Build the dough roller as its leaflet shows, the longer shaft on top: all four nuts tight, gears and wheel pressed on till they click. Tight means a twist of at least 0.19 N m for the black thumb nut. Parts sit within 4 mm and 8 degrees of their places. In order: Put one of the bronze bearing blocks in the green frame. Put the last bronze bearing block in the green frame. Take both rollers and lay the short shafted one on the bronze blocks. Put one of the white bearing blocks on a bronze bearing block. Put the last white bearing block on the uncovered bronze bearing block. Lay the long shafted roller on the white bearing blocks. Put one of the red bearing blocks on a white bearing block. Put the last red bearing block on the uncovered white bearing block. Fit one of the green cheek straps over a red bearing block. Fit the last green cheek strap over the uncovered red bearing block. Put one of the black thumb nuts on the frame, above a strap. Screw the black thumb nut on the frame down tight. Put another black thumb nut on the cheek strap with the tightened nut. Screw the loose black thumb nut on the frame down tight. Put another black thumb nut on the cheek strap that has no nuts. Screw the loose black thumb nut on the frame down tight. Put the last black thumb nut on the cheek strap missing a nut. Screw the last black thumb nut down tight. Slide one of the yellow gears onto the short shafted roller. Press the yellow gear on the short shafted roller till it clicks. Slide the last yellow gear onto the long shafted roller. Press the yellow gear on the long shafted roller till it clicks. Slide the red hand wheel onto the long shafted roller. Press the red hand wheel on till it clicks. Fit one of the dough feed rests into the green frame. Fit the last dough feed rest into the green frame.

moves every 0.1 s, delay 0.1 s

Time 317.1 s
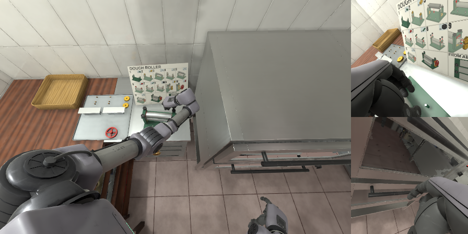C563 R586682229500600500568500574062t515494624i525599625m505544574r489540566l473537559e511654159 L485699371500600501594500466028t519471623i523428626m505428625r489460566l473462559e468636292 E543563

L500501483t495509501
L493502483499500500500t492508501
L487502487t492503500
L483501496t494498500
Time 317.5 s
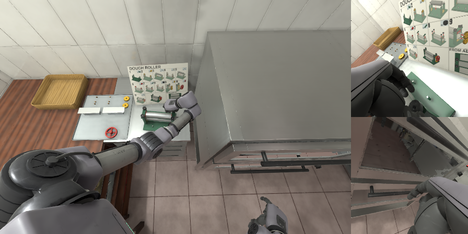C563 R586682228500600500568500574062t515494624i525599625m505544574r489540566l473537559e511654159 L486699365500600500594500466041t518484625i523428626m505428625r489460566l473462559e466640287 E543563

L485500505t497497500
L489500511t499495500
L494500514t501495500
L500499516t504494500
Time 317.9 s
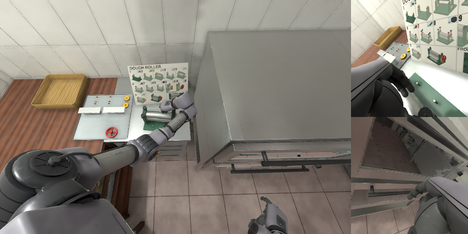C563 R586682228500600500568500574062t515494624i525599625m505544574r489540566l473537559e511654159 L480699365500600500594500465041t510484625i523428626m505428625r489460566l473462559e462642287 E543563

L508499515t507494500
L515499511t508498500
L518500503t507502500
L517501495t504505501
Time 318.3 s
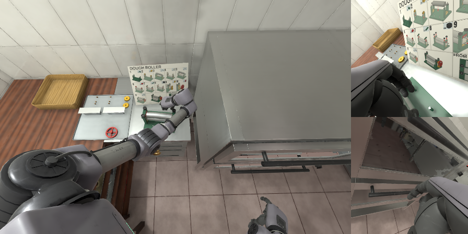C563 R586682229500600500568500574062t515494624i525599625m505544574r489540566l473537559e511654159 L481699371500600500594500465030t514472624i523428626m505428625r489460566l473462559e465638292 E543563

L514501489t501508501
L508501484t499508501
L500502483t496509501
L493502483t494507501
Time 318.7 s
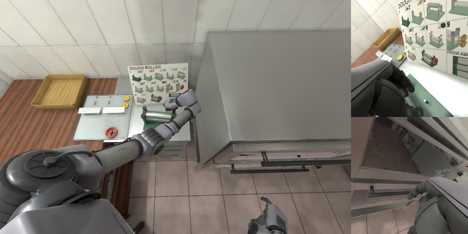C563 R586682229500600500568500574062t515494624i525599625m505544574r489540566l473537559e511654159 L487699368500600501594500466033t522475624i523428626m505428625r489460566l473462559e468637290 E543563

L487502488t493502500
L484501496t494497499
L484500504t496495499
L488500510t498494499
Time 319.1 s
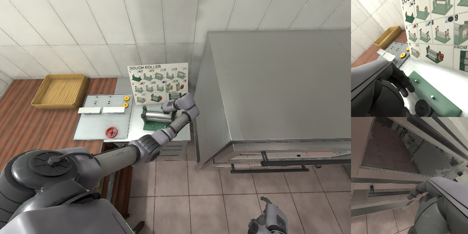C563 R586682228500600500568500574062t515494624i525599625m505544574r489540566l473537559e511654159 L482699363500600500594500466042t514485625i523428626m505428625r489460566l473462559e463642285 E543563

L493500514t501492499
L500499517t504491500
L508499516t506492500
L515499512t507497501
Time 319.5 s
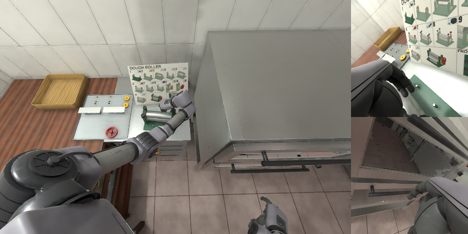C563 R586682228500600500568500574062t515494624i525599625m505544574r489540566l473537559e511654159 L479700368500600500594500465035t509477623i523428626m505428625r489460566l473462559e462640289 E543563

L517500503t506502501
L517500495t504505501
L513501489t502507501
L508502484t499509501
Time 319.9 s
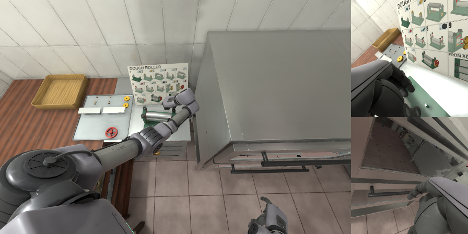C563 R586682229500600500568500574062t515494624i525599625m505544574r489540566l473537559e511654159 L485699371500600500594500466028t519471623i523428626m505428625r489460566l473462559e468636292 E543563

L501502482t496510501
L494502482t493509501
L487502487t492504500
L483502496t493499500
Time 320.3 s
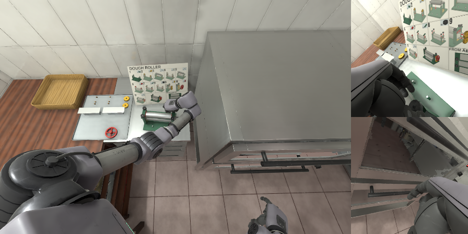C563 R586682228500600500568500574062t515494624i525599625m505544574r489540566l473537559e511654159 L486699365500600500594500466041t519483625i523428626m505428625r489460566l473462559e466640287 E543563

L485501505t496496500
L488500510t498494500
L494499514t501493500
L501499516t504493500
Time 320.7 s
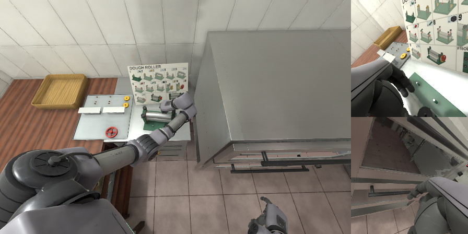C563 R586682228500600500568500574062t515494624i525599625m505544574r489540566l473537559e511654159 L480700365500600500594500465041t510484625i523428626m505428625r489460566l473462559e462642287 E543563

L508499515t506494500
L514499511t508498500
L518500504t506503500
L518501496t504505500
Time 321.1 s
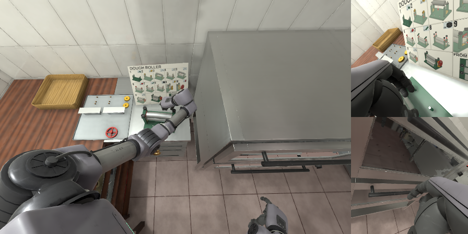C563 R586682229500600500568500574062t515494624i525599625m505544574r489540566l473537559e511654159 L481699371500600500594500465029t513472624i523428626m505428625r489460566l473462559e465638292 E543563

L514501489t502508501
L508501484t499508501
L503501485t497508501
L501502490t494507501
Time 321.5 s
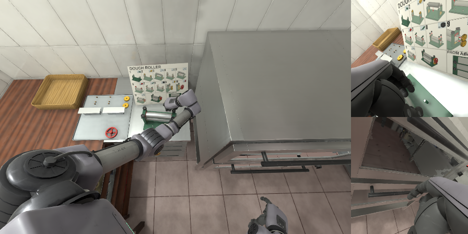C563 R586682229500600500568500574062t515494624i525599625m505544574r489540566l473537559e511654159 L486699368500600501594500466033t522475624i523428626m505428625r489460566l473462559e468637290 E543563

Lt493503500
Lt494500500
Lt496498500
L497500497t498497500
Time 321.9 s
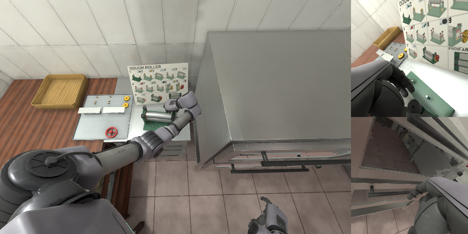C563 R586682228500600500568500574062t515494624i525599625m505544574r489540566l473537559e511654159 L487700366500600500594500466040t515483625i523428626m505428625r489460566l473462559e468638289 E543563

L492500492t499496500
L487501491t500495499
L484501496
L486500504t502497500
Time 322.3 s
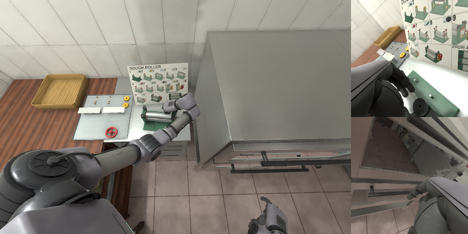C563 R586682228500600500568500574062t515494624i525599625m505544574r489540566l473537559e511654159 L484700363500600500594500466038t513481625i523428626m505428625r489460566l473462559e465641285 E543563

L490499510t502498500
L494500514t502499500
L500499516t503499500
L508499515
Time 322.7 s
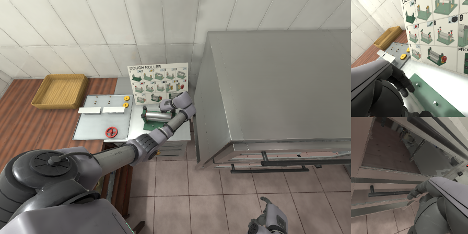C563 R586682228500600500568500574062t515494624i525599625m505544574r489540566l473537559e511654159 L479700366500600500594500465035t512478624i523428626m505428625r489460566l473462559e462642288 E543563

L515499510t504502501
L518500503t504505501
L518501495t503507501
L514502488t500509501
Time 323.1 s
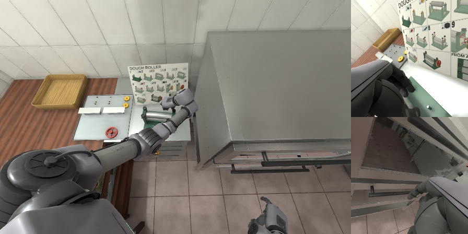C563 R586682229500600500568500574062t515494624i525599625m505544574r489540566l473537559e511654159 L483699371500600500594500466029t517472624i523428626m505428625r489460566l473462559e466637292 E543563

L509502483t497511501
L501502482t495510501
L493503483t493507501
L487502489t493502500
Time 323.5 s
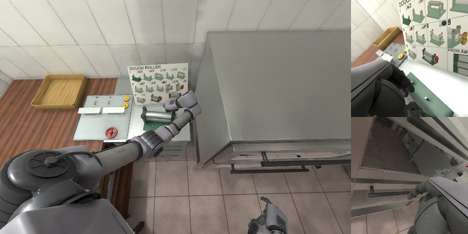C563 R586682228500600500568500574062t515494624i525599625m505544574r489540566l473537559e511654159 L486699366500600500594500466040t520482625i523428626m505428625r489460566l473462559e467639288 E543563

L485500497t496498500
L486500504t499495500
L489500509t501494500
L494500514t502493499
